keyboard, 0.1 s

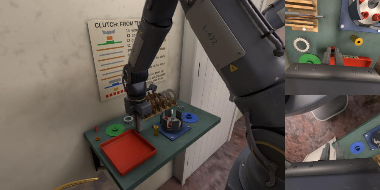R 338 274 517, 0 100 0, -99 0 -14, 15. L -30 381 503, 0 100 0, 62 0 -78, 11. Base. Camera 408, -2 43 90, 100 4 0

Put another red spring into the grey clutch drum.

L> r3 x10
